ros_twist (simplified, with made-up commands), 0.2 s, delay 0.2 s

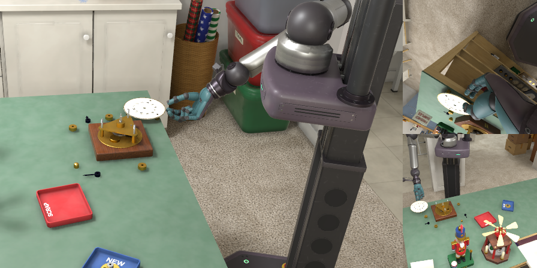R 407 -225 19, 95 32 -5, -5 -2 -100, 17, tips 15 31 124, 23 62 126, 6 63 125, -10 40 66, -22 39 59. Base. Camera 260 1416 977, 2 -84 -54, -99 -9 11

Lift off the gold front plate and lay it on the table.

twist: {linear: {x: 0.026, y: 0.045, z: 0.121}, angular: {x: -0.46, y: -0.13, z: 0.32}}
gripper: {position: 0.017}
thumb: {thumb_x: 0.000, thumb_y: 0.000, thumb_z: 0.000}
index: {index_x: 0.000, index_y: 0.000, index_z: 0.000}
middle: {middle_x: 0.000, middle_y: 0.000, middle_z: 0.000}
ring: {ring_x: 0.000, ring_y: 0.000, ring_z: 0.000}
little: {little_x: 0.000, little_y: 0.000, little_z: 0.000}
cmd_vel: {linear: {x: 0.000, y: 0.000}, angular: {z: 0.00}}
